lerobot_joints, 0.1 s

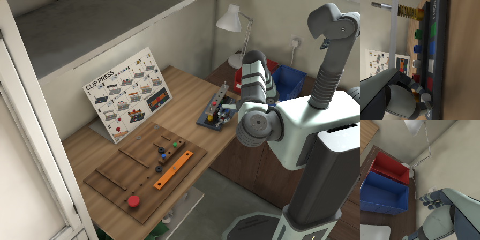R joints 171 67 44 117 79 -12 -45, 428 -350 317, 0 0 -100, 100 0 0, 81, tips 13 -10 103, 18 89 104, 3 90 105, -11 90 102. L joints 112 -21 36 105 79 0 41, 435 145 32, -12 51 -85, -91 -41 -12, 5, tips 13 -26 104, 13 -51 105, 6 -37 57, -8 -34 51. Torso joints 754. Base. Camera -575 667 1091, 69 -21 -69, -30 -95 0
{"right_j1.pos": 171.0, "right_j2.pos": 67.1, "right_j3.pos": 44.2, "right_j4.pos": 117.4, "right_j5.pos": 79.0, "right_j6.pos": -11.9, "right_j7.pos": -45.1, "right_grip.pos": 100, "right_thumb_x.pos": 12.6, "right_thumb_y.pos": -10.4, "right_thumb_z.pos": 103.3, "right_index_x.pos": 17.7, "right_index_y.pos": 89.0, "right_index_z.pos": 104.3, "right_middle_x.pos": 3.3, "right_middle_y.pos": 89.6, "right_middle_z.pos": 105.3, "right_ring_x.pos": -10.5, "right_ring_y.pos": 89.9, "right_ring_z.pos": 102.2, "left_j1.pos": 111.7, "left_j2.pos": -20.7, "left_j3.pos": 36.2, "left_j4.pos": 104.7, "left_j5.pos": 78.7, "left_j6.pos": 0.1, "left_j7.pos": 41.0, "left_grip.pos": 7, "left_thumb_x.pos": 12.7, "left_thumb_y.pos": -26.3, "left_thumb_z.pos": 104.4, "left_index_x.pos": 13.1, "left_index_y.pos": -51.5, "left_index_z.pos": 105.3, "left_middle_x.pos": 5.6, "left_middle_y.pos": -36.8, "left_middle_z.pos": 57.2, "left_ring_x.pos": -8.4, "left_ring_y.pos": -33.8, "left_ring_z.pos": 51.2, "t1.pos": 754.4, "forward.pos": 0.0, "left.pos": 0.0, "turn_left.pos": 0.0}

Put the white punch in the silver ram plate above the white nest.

{"right_j1.pos": 171.0, "right_j2.pos": 67.1, "right_j3.pos": 44.2, "right_j4.pos": 117.4, "right_j5.pos": 79.0, "right_j6.pos": -11.9, "right_j7.pos": -45.1, "right_grip.pos": 100, "right_thumb_x.pos": 12.5, "right_thumb_y.pos": -10.3, "right_thumb_z.pos": 103.3, "right_index_x.pos": 17.8, "right_index_y.pos": 89.0, "right_index_z.pos": 104.3, "right_middle_x.pos": 3.3, "right_middle_y.pos": 89.6, "right_middle_z.pos": 105.3, "right_ring_x.pos": -10.6, "right_ring_y.pos": 89.9, "right_ring_z.pos": 102.2, "left_j1.pos": 111.8, "left_j2.pos": -20.7, "left_j3.pos": 36.4, "left_j4.pos": 104.9, "left_j5.pos": 78.8, "left_j6.pos": 0.0, "left_j7.pos": 41.0, "left_grip.pos": 0, "left_thumb_x.pos": 13.7, "left_thumb_y.pos": -38.2, "left_thumb_z.pos": 100.7, "left_index_x.pos": 14.9, "left_index_y.pos": -39.9, "left_index_z.pos": 101.4, "left_middle_x.pos": 5.6, "left_middle_y.pos": -36.8, "left_middle_z.pos": 54.5, "left_ring_x.pos": -8.4, "left_ring_y.pos": -33.8, "left_ring_z.pos": 49.6, "t1.pos": 754.5, "forward.pos": 0.1, "left.pos": 0.0, "turn_left.pos": 0.0}
